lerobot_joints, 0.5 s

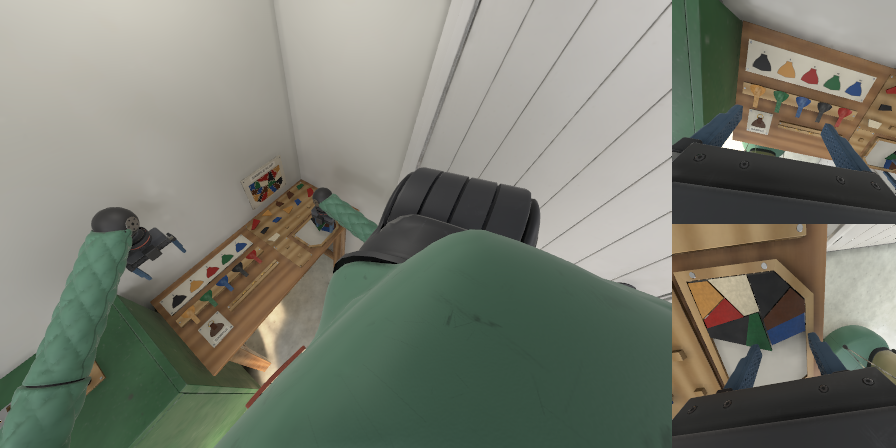R joints -10 26 14 99 27 -94 76, 520 -582 35, -1 0 -100, -100 -9 1, 65. L joints 44 15 -54 91 44 -106 55, 763 -36 262, 0 0 -100, 0 -100 0, 110. Torso joints 945. Base. Camera 104 -66 930, 34 -50 -80, -83 -57 0
{"right_j1.pos": -10.0, "right_j2.pos": 26.0, "right_j3.pos": 13.9, "right_j4.pos": 98.5, "right_j5.pos": 27.4, "right_j6.pos": -93.8, "right_j7.pos": 76.4, "right_grip.pos": 60, "left_j1.pos": 44.1, "left_j2.pos": 14.8, "left_j3.pos": -54.0, "left_j4.pos": 91.4, "left_j5.pos": 44.0, "left_j6.pos": -105.9, "left_j7.pos": 55.0, "left_grip.pos": 100, "t1.pos": 945.0, "forward.pos": 0.0, "left.pos": 0.0, "turn_left.pos": 0.0}

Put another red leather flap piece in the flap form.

{"right_j1.pos": 1.9, "right_j2.pos": 31.0, "right_j3.pos": -1.8, "right_j4.pos": 91.8, "right_j5.pos": 31.0, "right_j6.pos": -92.2, "right_j7.pos": 52.4, "right_grip.pos": 71, "left_j1.pos": 44.1, "left_j2.pos": 14.8, "left_j3.pos": -54.0, "left_j4.pos": 91.5, "left_j5.pos": 44.0, "left_j6.pos": -105.9, "left_j7.pos": 55.0, "left_grip.pos": 100, "t1.pos": 945.0, "forward.pos": 0.0, "left.pos": 0.0, "turn_left.pos": 0.0}
